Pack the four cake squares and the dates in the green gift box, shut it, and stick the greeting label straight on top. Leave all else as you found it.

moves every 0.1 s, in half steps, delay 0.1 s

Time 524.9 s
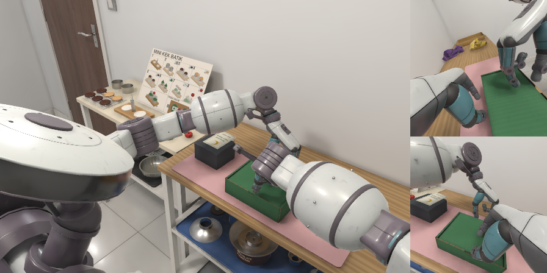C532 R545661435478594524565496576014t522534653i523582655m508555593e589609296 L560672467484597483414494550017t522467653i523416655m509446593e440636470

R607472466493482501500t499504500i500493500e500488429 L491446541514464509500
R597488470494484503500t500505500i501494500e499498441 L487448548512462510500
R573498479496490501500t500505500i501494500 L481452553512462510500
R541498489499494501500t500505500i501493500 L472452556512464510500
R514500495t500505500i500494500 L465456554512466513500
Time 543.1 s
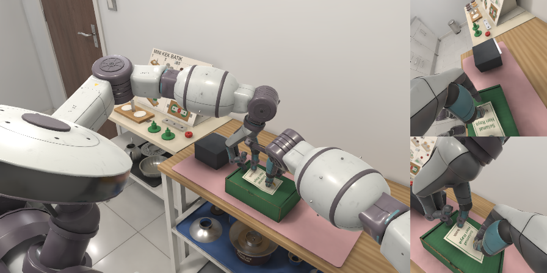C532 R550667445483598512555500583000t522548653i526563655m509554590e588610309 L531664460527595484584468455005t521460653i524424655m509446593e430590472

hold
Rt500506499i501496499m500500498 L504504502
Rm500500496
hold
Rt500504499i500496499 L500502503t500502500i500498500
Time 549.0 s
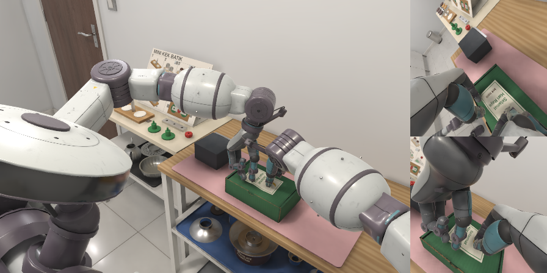C532 R550667444483598512555500583000t522549653i525565655m509554583e588610308 L529665448515589457566459437004t521460653i524425655m508446593e429594473

hold
hold
L497498500t500502500i500498500
L492492497t500506500i499494500
L483486497504498499500t500509500i499491500e484482501
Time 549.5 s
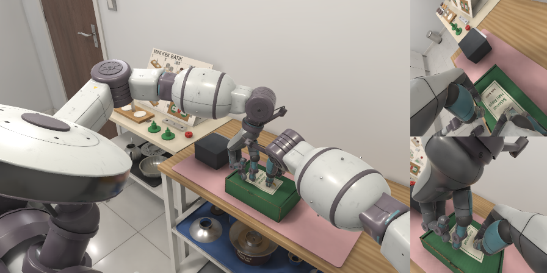C532 R550667444483598512555500583000t522549653i525565655m509554583e588610308 L529664448515589458566459437006t521461653i524423655m508446593e428593474

L477484499507496496500t500510500i498490500e474476502
L476488506509496495500t500511500i498489500
L475496515510494493500t500511500i499489500
L477500519512494492500t500511500i499489500
L478502518513494493500t500508500
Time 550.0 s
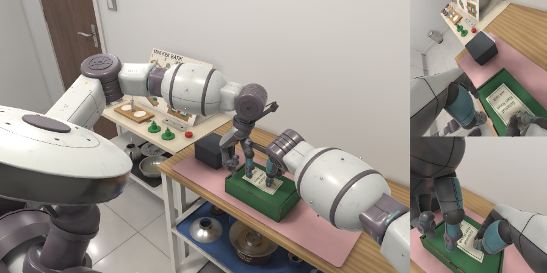C532 R550667444483598512555500583000t522549653i525565655m509554583e588610308 L523662449521591465567461437030t521477653i522407655m508446593e419589475

L478504518513492493500
L478506518513492493500i500498500
L480512516510494493500
L485518514509496495500
L493526510507498496500
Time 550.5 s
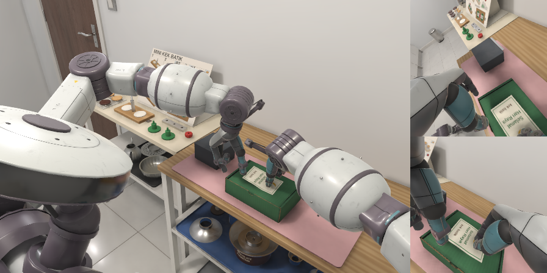C532 R550667444483598512555500583000t522549653i525565655m509554583e588610308 L517663454529593477568463436040t521483653i521401655m508446593e411589477

L498530504504498499500
L500534503e501506501
L501532501
L501524501501500499500
L501518501
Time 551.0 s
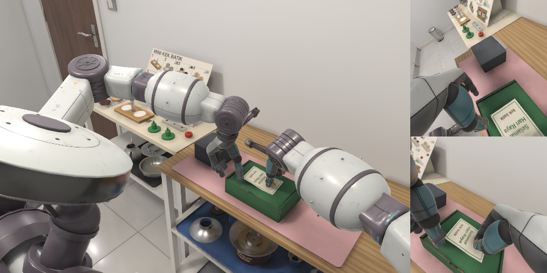C532 R550667444483598512555500583000t522549653i525565655m509554583e588610308 L516669455531593480568464436040t521483653i521401655m508446593e411591477

L503510503
hold
hold
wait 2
L503504503
L505504506
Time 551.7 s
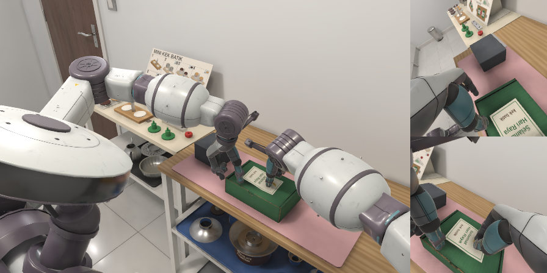C532 R550667444483598512555500583000t522549653i525565655m509554583e588610308 L516672455531593481568464436040t521483653i521401655m508446593e411592477

L507504507
L508504506
L508504506
L508502509
L508502509
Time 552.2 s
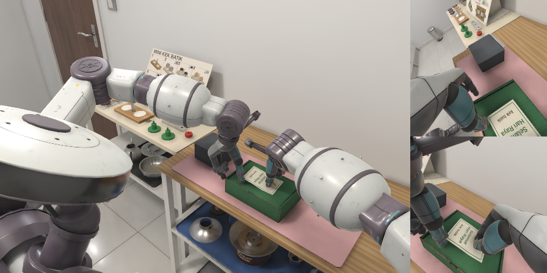C532 R550667444483598512555500583000t522549653i525565655m509554583e588610308 L518672456531593481568464436040t521483653i521401655m508446593e412593477

L507502507
hold
L504502504
hold
hold
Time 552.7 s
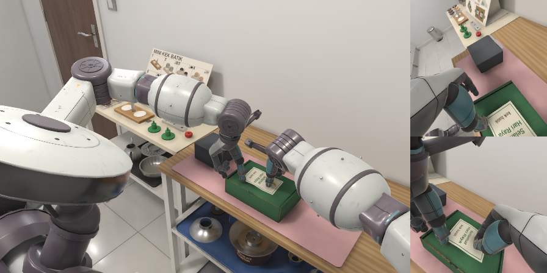C532 R550667444483598512555500583000t522549653i525565655m509554583e588610308 L519672457531593481568464436040t521483653i521401655m508446593e413593477

hold
L499492501
L497480503
L491462505
L485450511500504500500e476474498
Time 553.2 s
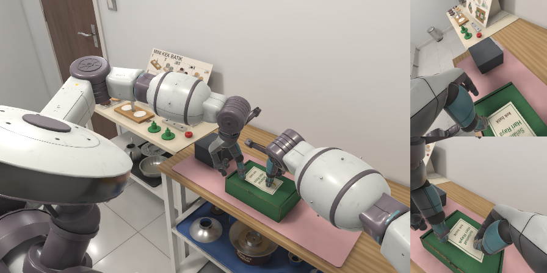C532 R550667444483598512555500583000t522549653i525565655m509554583e588610308 L518669457531593481568464436040t521483653i521401655m508446593e412592477

L471440522500510500500e458470498
L456438529499514501500e436476502
L445440537497518500500e421484503
L440438542499520499500e415484500
L439438543500522500500
